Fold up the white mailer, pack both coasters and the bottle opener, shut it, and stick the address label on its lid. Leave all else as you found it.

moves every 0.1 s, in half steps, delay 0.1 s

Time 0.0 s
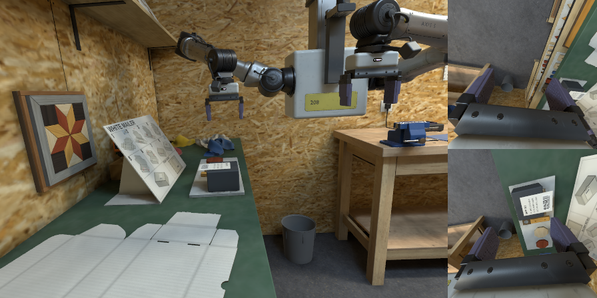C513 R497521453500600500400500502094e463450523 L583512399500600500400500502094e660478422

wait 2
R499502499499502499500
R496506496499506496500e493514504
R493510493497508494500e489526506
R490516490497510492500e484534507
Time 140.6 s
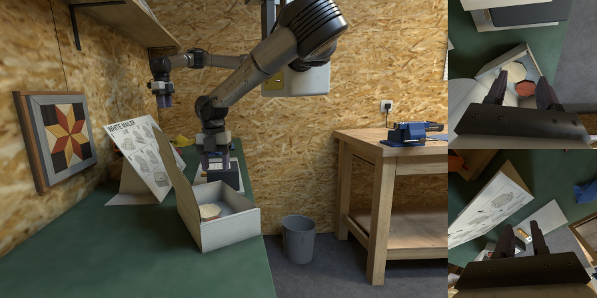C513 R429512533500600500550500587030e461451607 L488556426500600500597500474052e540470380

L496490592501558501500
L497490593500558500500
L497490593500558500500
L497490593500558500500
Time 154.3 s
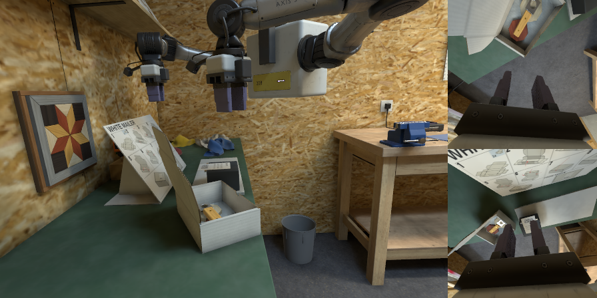C513 R440504463500600500511500599030e433448544 L501511389500600500567500575040e582455381

R500550500e500546500 L500550500e500546500
R500550500e500548500 L501552501e500548500
R500548500e500548500 L501548501e500546500
R500546500e500546500 L500546500e500546500
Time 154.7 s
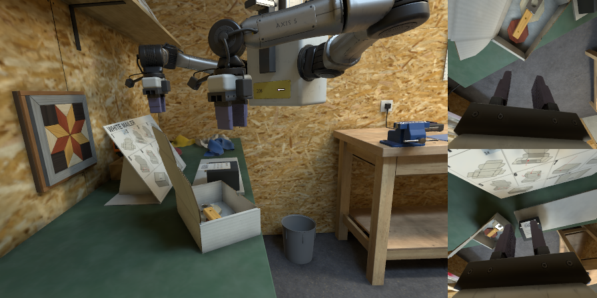C513 R440514463500600500511500599030e433457544 L501521389500600500567500575040e582465381

R500546500e500546500 L499546499e500546500
R500548500e500546500 L500548500e500548500
R500546500e500546500 L500546500e500546500
R500544500e500546500 L500544500e500544500
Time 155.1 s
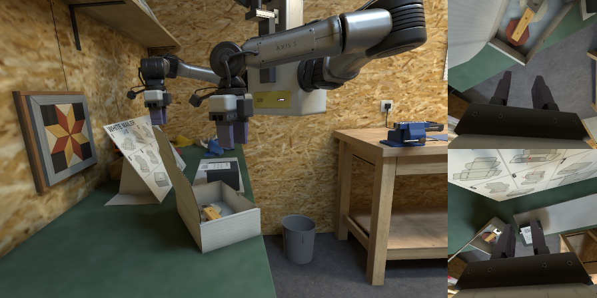C513 R440525463500600500511500599030e433467544 L501531389500600500567500575040e582475381

R500544500e500546500 L500544500e500544500
R500544500e500546500 L500544500e500546500
R500546500e500546500 L500546500e500548500
R500544500e500544500 L500546500e500546500
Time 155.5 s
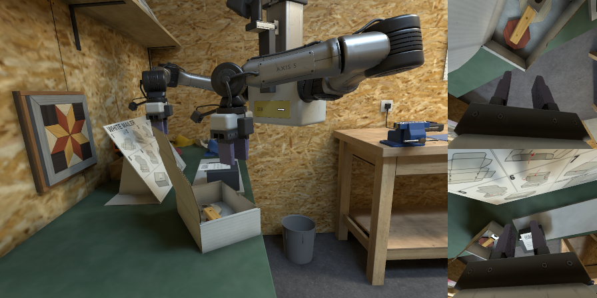C513 R440534463500600500511500599030e433477544 L501541389500600500567500575040e582484381

R500544500e500544500 L500544500e500544500
R500544500e500544500 L500544500e500544500
R500540500e500542500 L500540500e500542500
R500532500e501536501 L500532500e501538501
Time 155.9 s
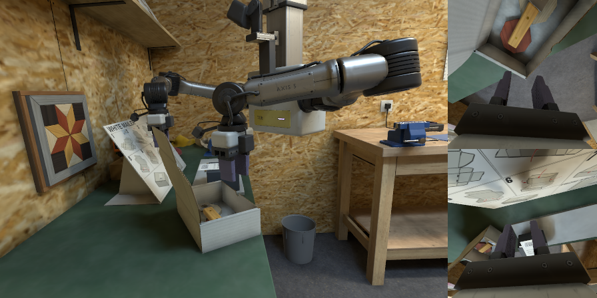C513 R440544463500600500511500599030e433487544 L501551389500600500567500575040e582494381

R500520500e501526501 L500520500e501526501
hold
hold
hold
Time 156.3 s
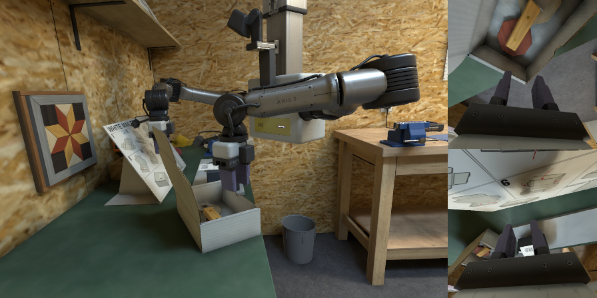C513 R440549463500600500511500599030e434492544 L502555389500600500567500575040e582500381

hold
hold
R500494492496486501510 L496490496500502500500
R500484480490470501500 L489474492
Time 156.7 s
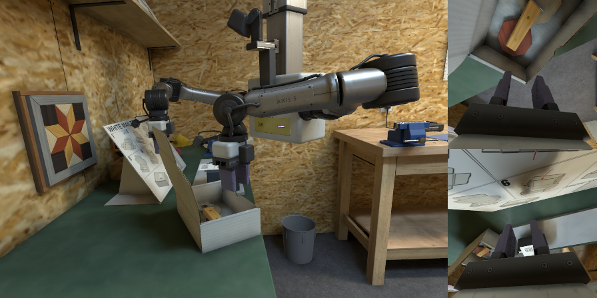C513 R440549463500600500511500599030e434492544 L501555389500600500567500575040e582500381

R501474470487456501500 L480460486500504500500
R503468466484448501500 L476452482500506500500
R503466463483442503500 L472444480500506500500
R503466466483442503500e501500493 L470440479500506500500
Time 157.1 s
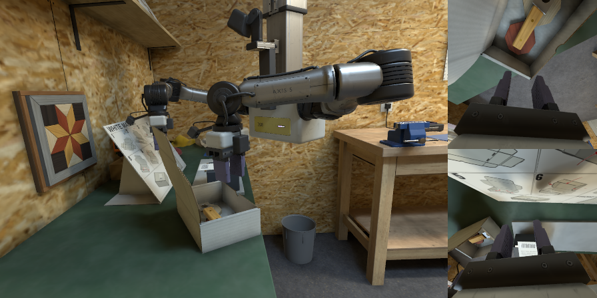C513 R440544459500600493486507599040e434493543 L499549387500600500568500573040e579497382

R503466466482442501500e501500493 L469436477500508500500
R503468463480442503500e501504490 L469438477500508500500
R504472465483442503500 L469438480500508500500
R506474463483442503500 L470438479499506501500
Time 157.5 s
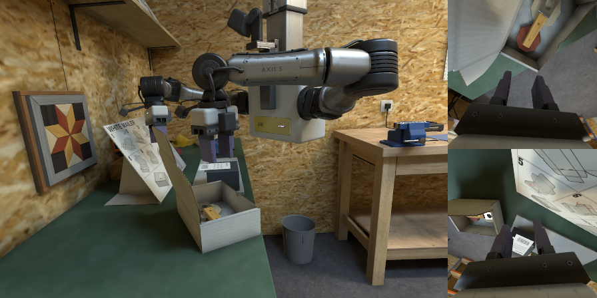C513 R441536450505598479441520578040e434493542 L491534382500600501573499569040e573492384

R506480463482442501500 L470438479499506501500
R504488465482442501500 L470438479500508500500e460470520
R504494467482442504500 L466438480500508500500e456468524
R506498466482442504500 L463442480499510499500
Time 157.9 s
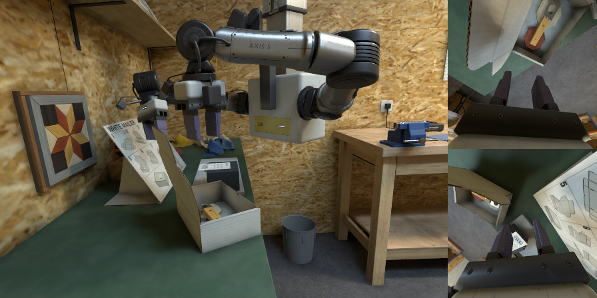C513 R442532442515594471414527543040e434497537 L485521377500600501576500565040e565486388

R506500466482442501500 L455450489499516499500
R506500466482442501500 L445464499499522501500
R506498469483442503500e514514463 L443490511499524501500
R506500469483444503500 L449512520500524500500
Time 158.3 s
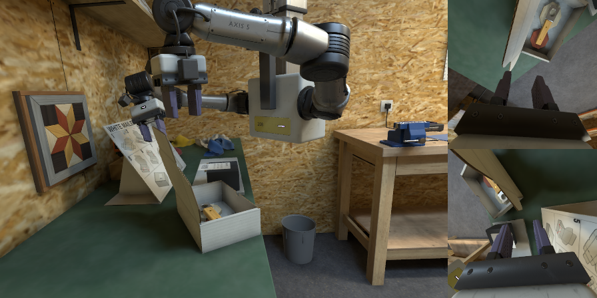C513 R443531435527590467404528499040e436503531 L475510375500600500583500555040e552482394

R506500475484452501500 L462520521500520500500
R503502480487464501500 L475520517499514501500
R503500489493480501500 L487512510499508501500
R501500496
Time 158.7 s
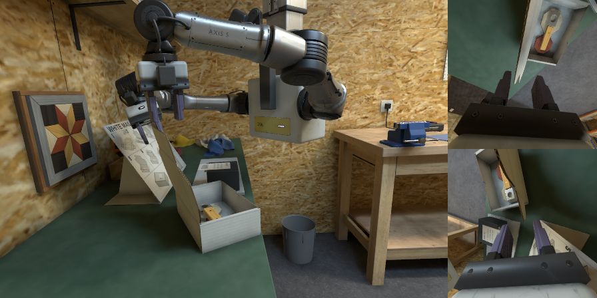C513 R444531430538587469411525463040e439506523 L467513379500600500590500543040e544484398

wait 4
L501500499
hold
hold
hold
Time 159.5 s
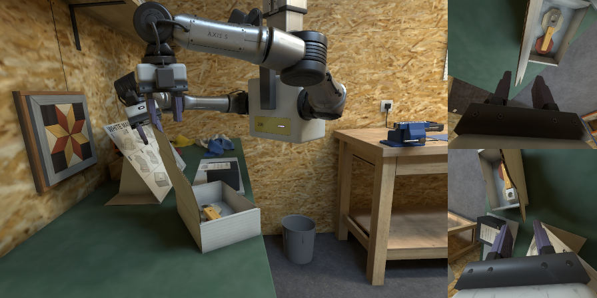C513 R444531429538587469412524460040e440506523 L466513379500600500591500541040e544484398

R506514494 L499520501
R513528490 L499540501
R518540487 L500554500e506518489
R517542486 L500554500
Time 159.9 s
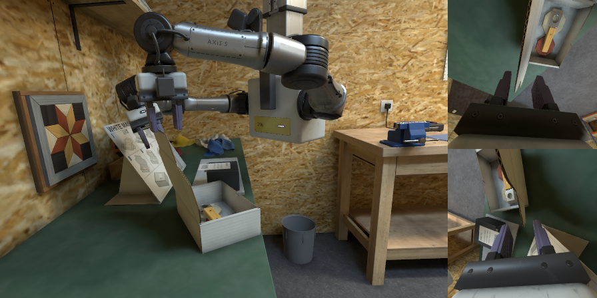C513 R446535428538587469412524460040e440508522 L466519379500600500591500541040e544486397

R516538484 L500552500
R514532489 L500546500
R508520494 L500528500
hold
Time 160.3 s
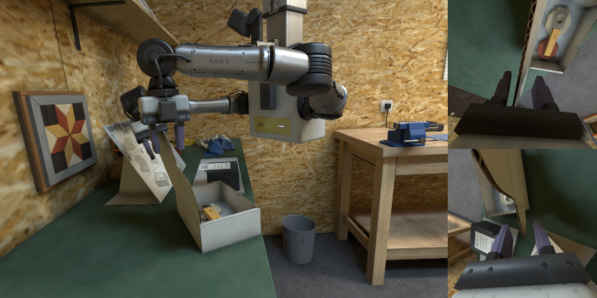C513 R449543425538587469412524460040e441512520 L466529379500600500591500541040e546491395

L500500500
hold
R500500500500500500460 L501498501501500499460
L503498503
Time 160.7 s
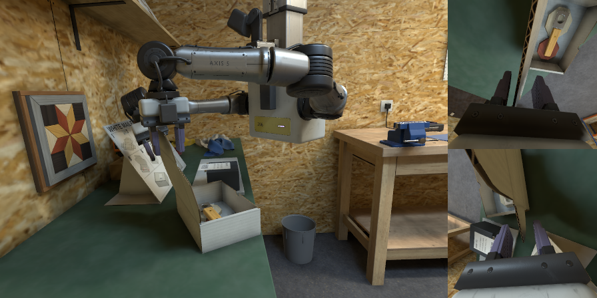C513 R449543425538587469412524460040e441513520 L466529379500600500591500541040e546491394

L504500504
L504500501
hold
hold
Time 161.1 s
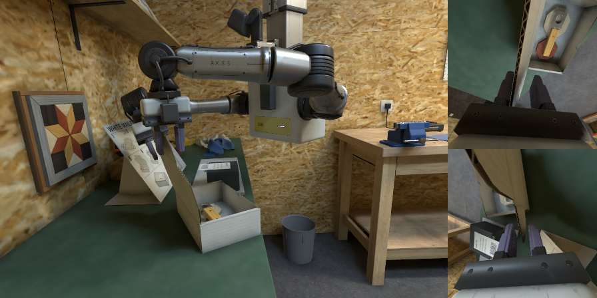C513 R449543425538587469412524460019e441513520 L467529380500600500591500541028e547491394

hold
hold
L501500501497500503500
L501500501492500517500
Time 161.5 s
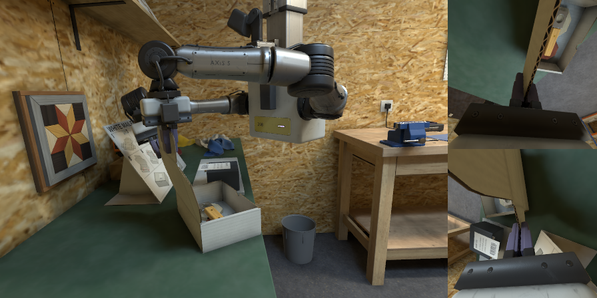C513 R449543425538587469412524460002e441513520 L467529380501600501591499541003e546491394

R500498500501500501500 L504502501486500531500
L507502501480500542500e581498465
R503500500 L507504501476502549500
L507506501476502552500
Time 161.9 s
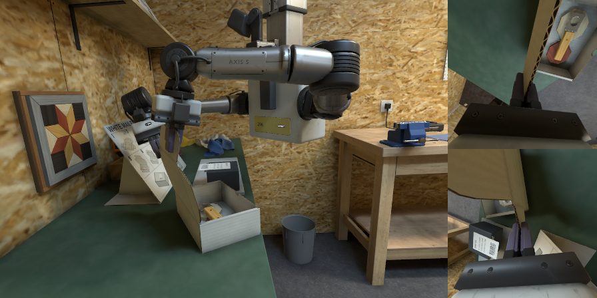C513 R449543425537587468411523460002e441513520 L468529380477597489588526541002e557491389

L507506501476500552500
L507506501476500552500
L506508503477500551500
L504508501479500547500
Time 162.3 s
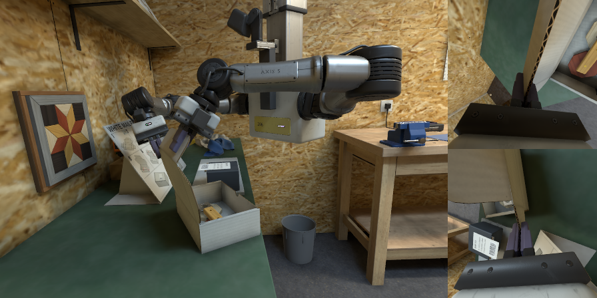C513 R449543425537587468411523460002e441513520 L469530381446580475573559534002e575495383

L504506501482500538500e540526492
L501504501489500523500
hold
L500502500
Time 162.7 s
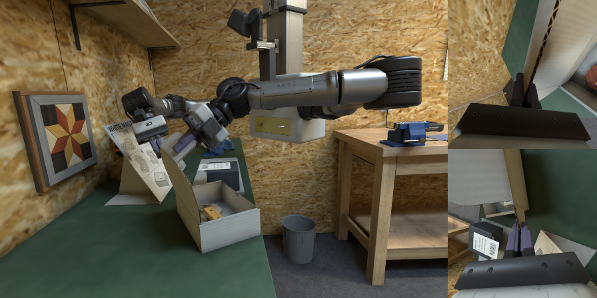C513 R449543425537588469411523460002e441513520 L470531381427559467554581525002e584501381

L500502500500500500500
hold
hold
L500502500500500500538
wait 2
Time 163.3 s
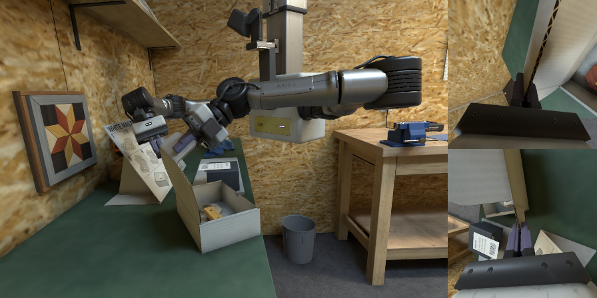C513 R449543425537587469411523460002e441513520 L470531381427559467554581525003e584501381

hold
hold
hold
hold
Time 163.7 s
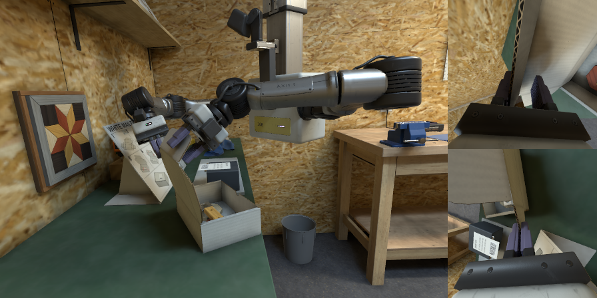C513 R449543425537588469411523460002e441512520 L470531381427559467554581525037e584501381

hold
L504500496
L516496473
L533492445
L550488419504502496500
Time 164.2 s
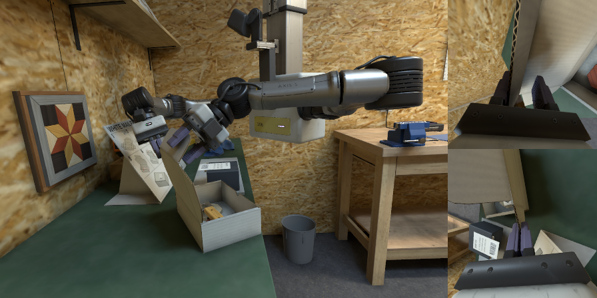C513 R449543425537588469411523460002e441512520 L471530379427559467554581525040e585501381

L557488407510504490500
L544494428524506479500
L525500460538510467500
R506498503496500507500 L513502482545512460500
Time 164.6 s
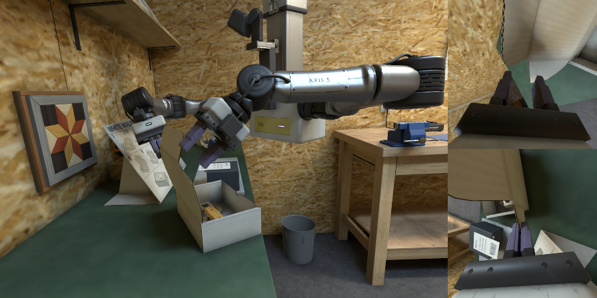C513 R449543425537587469411524460002e441513520 L481529362431568474561573530040e594501381

R513496507493500516500e489484520 L510502487547512459500
R517496508492500520500e487478524 L511502492545514460500e426484506
R518496510492498520500 L513500490545514460500e421486511
R520496508492498520500 L513498487545512460500
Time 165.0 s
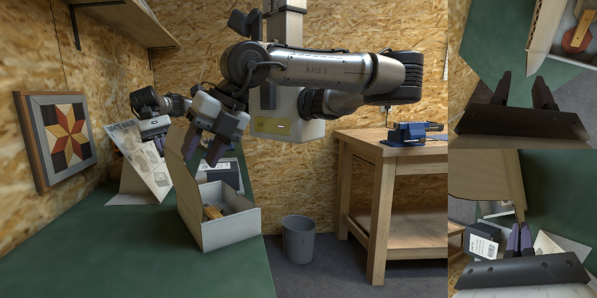C513 R451543426529589465410513460002e439510523 L484529359454588507581539543040e582498381

R517498506493500518500 L511504489544512462500
R510498504494500511500 L504528504531508472500
L494552520517504483500
L492564525508502492500
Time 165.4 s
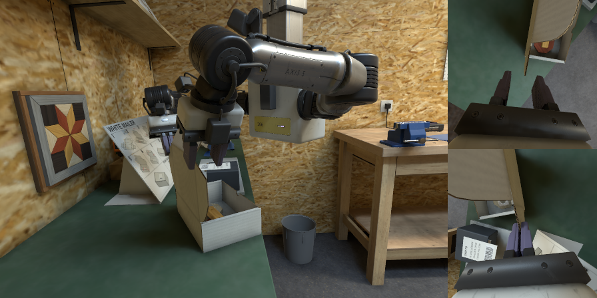C513 R454542427518590460409500459002e437508527 L486531357478590537591505542040e564499385

L492558525
L494534514e504510496
hold
hold
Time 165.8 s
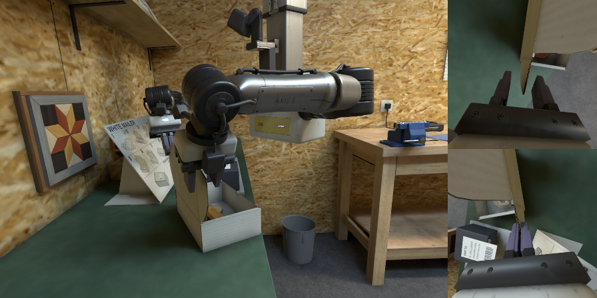C513 R455542427518590460409500459002e437508527 L484542362482590541591499541040e563504384

L500502500
hold
hold
L503500500499500501460
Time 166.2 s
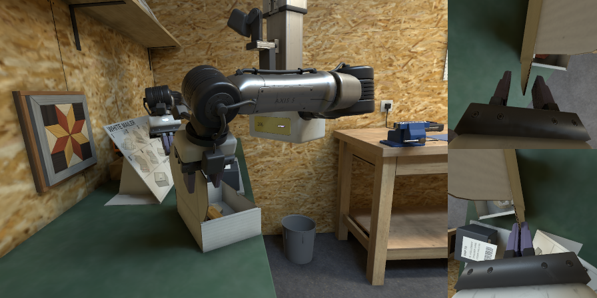C513 R455542427518590460409500459002e437508527 L484542362482590540591500541040e563504384

L506498500496498504500
hold
L501500501
hold
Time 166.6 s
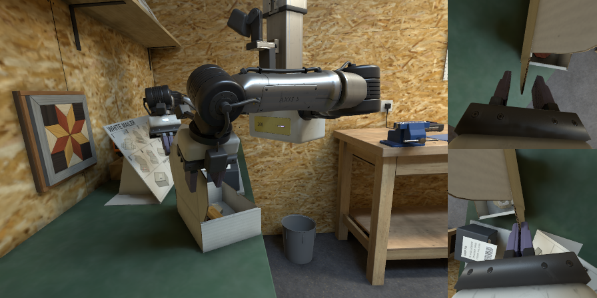C513 R455542427518590460409500459002e437508527 L485542362480590538591502542040e566503384

hold
hold
R501500501501502501500 L500500500500498500500
R504500501500518500500 L504500501501482499500
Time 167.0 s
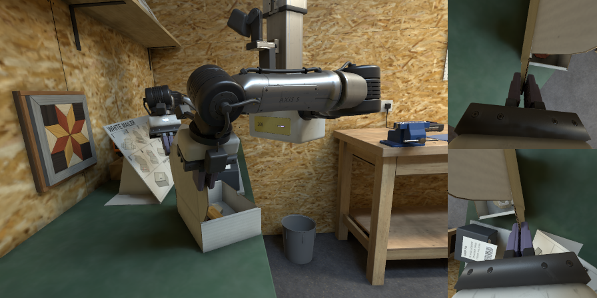C513 R455542427518590460409500459002e437508527 L485542362480590539591502542010e566503384

R511500503501538499500 L508500506501464499500
R517500503503552497500 L513500510501450499500
R520500503501558496500 L514500514501442499500e564486490
R520500500500560497500 L514500517501438499500
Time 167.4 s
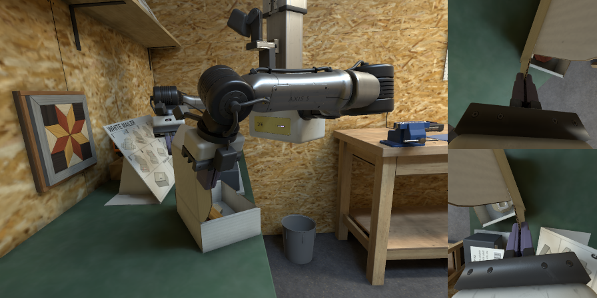C513 R456542428511590457403501476002e437505528 L486542363474590535582501558002e573503382

R523498497501562499500e514464483 L513498518501438501500
R523498494501562499500 L510498518501438501500
R523500494500562500500 L508498520500438500500
R523500492500562500500 L507500521501438501500
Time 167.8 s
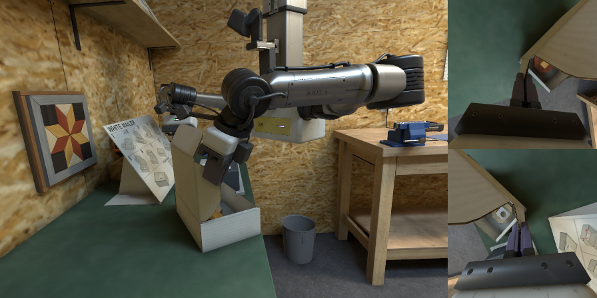C513 R460542428492590457402501521002e440499525 L489542367462590521548500588002e586500381

R523500489500562500500 L507502521500438503500e528480503
R521502487497562500500 L506502523500438503500
R521502487496562504500e538482453 L504502524499438507500
R525506489490560510500e541482453 L508506525499440516500
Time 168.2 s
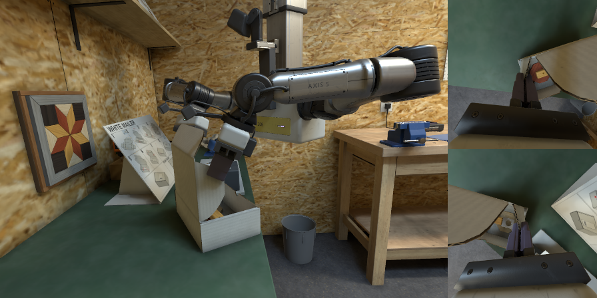C513 R466542426470589466426501567002e446495516 L491542372456590498497501600002e592496381

R530512493484554518500 L514512525496446524500
R537520500479540530500 L524520524490460535500
R540528508476526538500 L533528524487474544500
R540534514475512542500 L537534520483488548500
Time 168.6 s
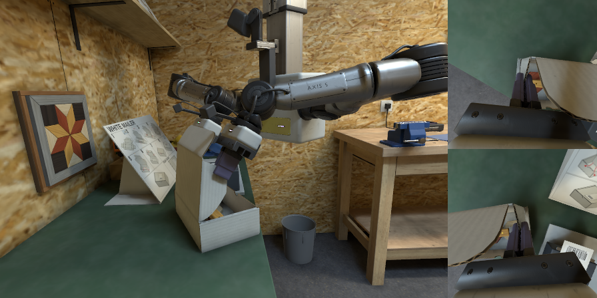C513 R471544424450582473454501589002e456492505 L493544377448583478462501593002e599497382

R537536517476502547500e541502462 L534538517480496548500
R530538516477498545500e545504460 L531540511480500545500e564572510
R524536513480496542500 L527540507482502541500
R517526508487498530500 L518528504487502527500
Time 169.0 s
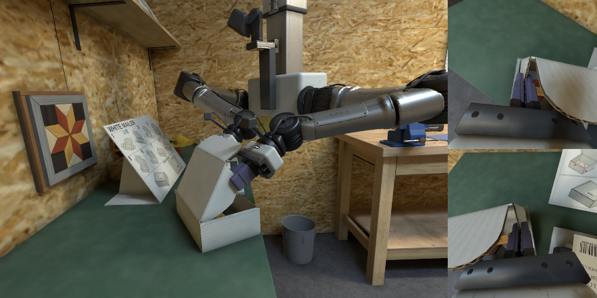C513 R479551427424555465460503592002e464492497 L500551381425555463455499589002e614511383

L507514501496502510500
hold
L499502499
R500500500497500500500
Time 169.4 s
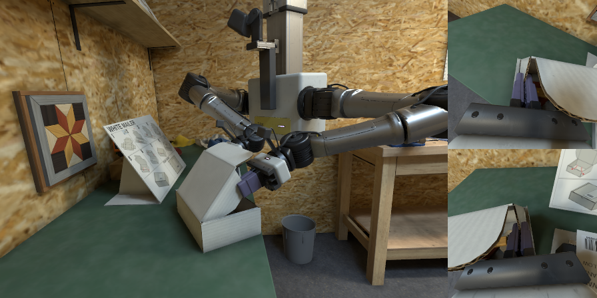C513 R482555428417539461459502591002e469494493 L503555382417539461457500590002e619516384

hold
hold
L499504499
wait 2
R500498500497498500528
hold
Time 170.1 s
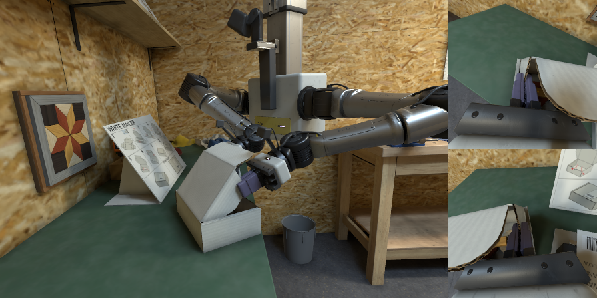C513 R481556428417539461459503591002e469494493 L503555382417538461457500590002e619516384

hold
hold
hold
R500502500500500500500 L500504500
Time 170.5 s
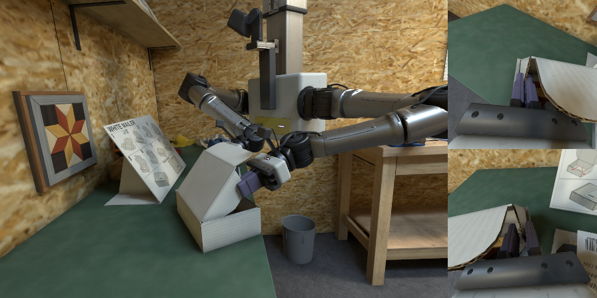C513 R482555428417539460458504591020e469494493 L503555382417538461457500590002e619516384

hold
hold
R507498504
R528492514
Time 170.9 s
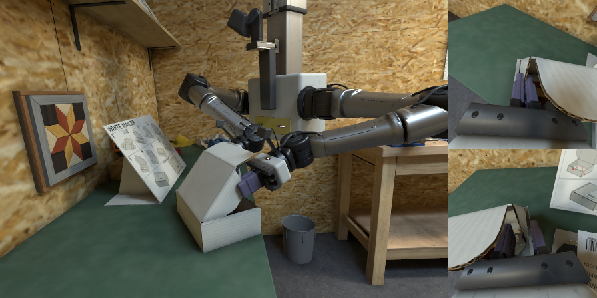C513 R481555428417539460458503591030e469494493 L503555382417538461457500590002e619516384

R544486530e516486493
R537478554
R514470571503498500500
R486464579510492499500
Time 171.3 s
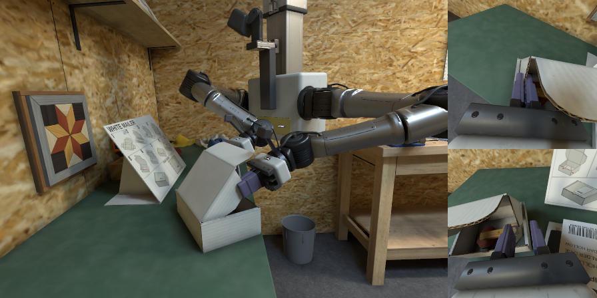C513 R489552437417539460458503591030e470491493 L503555382416538461457500590002e619516384

R472462568520482497500
R476466530531472497500e459442561
R487470496540464494500e476446552
R494474480544460493500e479456547
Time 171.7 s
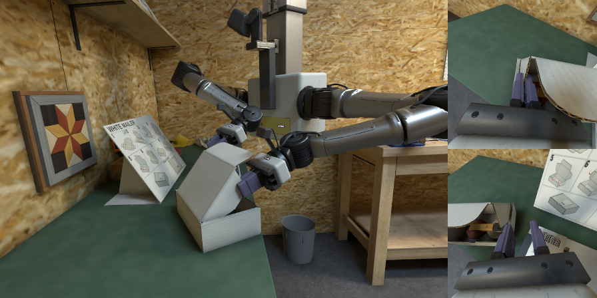C513 R485544447425548454443489582030e461482504 L503555382417538460457500590002e619516384

R496476482542458494500e479466544
R496476484542458494500e482470541
R496476484542458494500e484476538
R496476484542458492500e487480533
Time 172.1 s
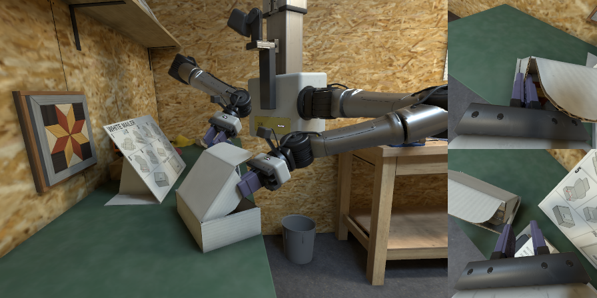C513 R484539443442566452421470554030e457473514 L503555382417538460457500590002e619516384

R497478486541458493500
R497476486542458494500
R497476486542458494500
R494476486542458494500
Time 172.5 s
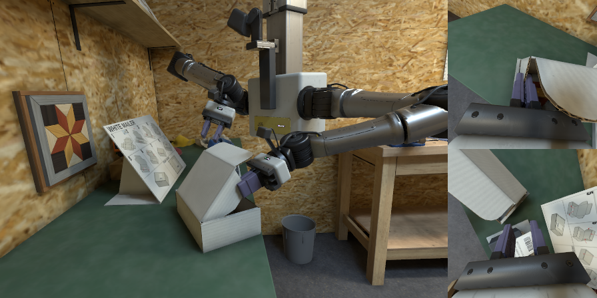C513 R483534439460583461408463516030e455470519 L503555382417538461457500590002e619516384

R493476487542458494500
R494474489542458494500
R499474479540460494500
R508482449535466496500
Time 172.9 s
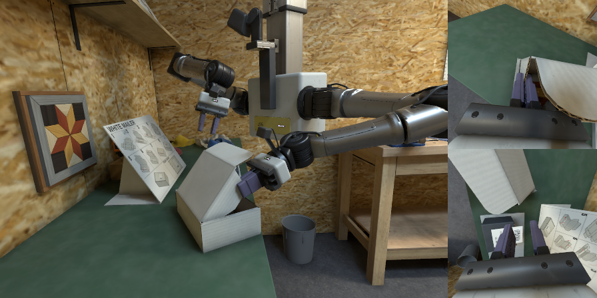C513 R482528437474594479408469476030e455471518 L503555382417538461457500590002e619516384

R520492421525476497500
R533502400513488499500
R533514400503496500500e578534417
R524534428e557532443
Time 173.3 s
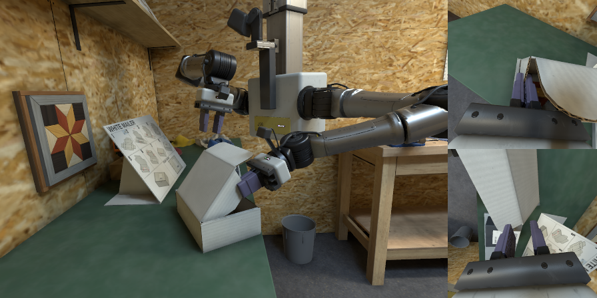C513 R487527419479597490412477459030e466477502 L503555382416538461457500590002e619516384

R513542462
R503528486
R500510497
hold
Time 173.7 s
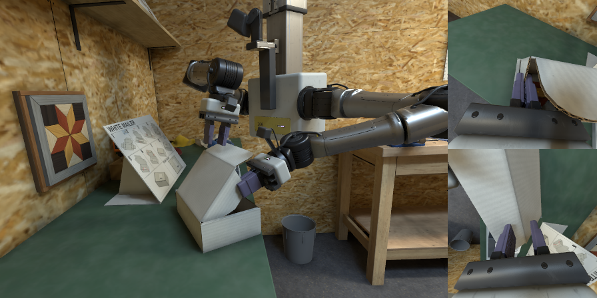C513 R489533411478597490412476459030e474483494 L503555382417538460457500590002e619516384

hold
R500500500500500500540 L500504500501500499528
hold
hold
hold
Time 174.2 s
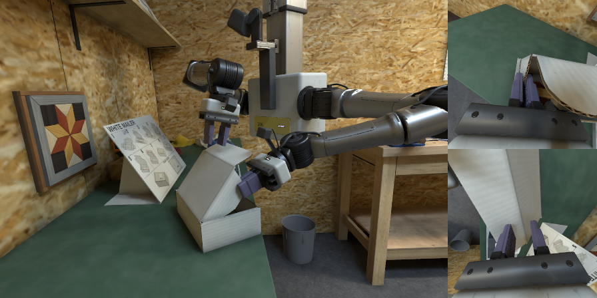C513 R489533411478597490412476459032e474483494 L503555382417539460457500590009e619516384

hold
hold
hold
hold
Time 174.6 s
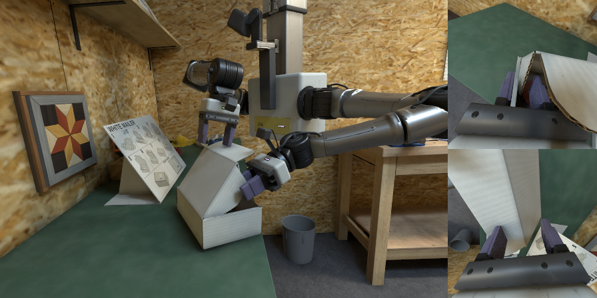C513 R489533411478597490412476459068e474483494 L503556382417539461457499590030e619516384

L506498503
L527494513
L549486516
L564480499
